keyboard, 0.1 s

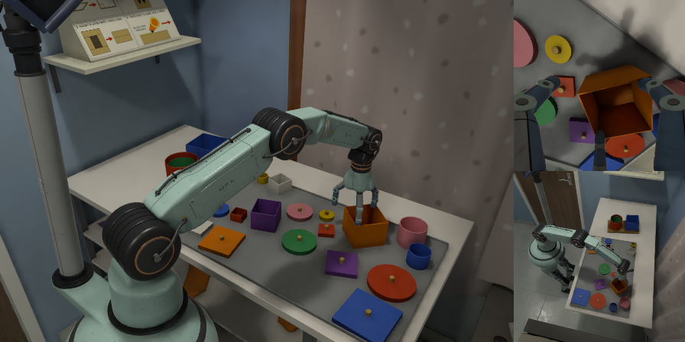R 299 764 1054, 0 100 0, 81 0 -59, 122, tips 0 -71 147, 59 35 147, -59 35 147. Base. Camera 862, -1 51 86, 100 2 0

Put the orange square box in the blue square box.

> r2 z13 middle 0 0 -1
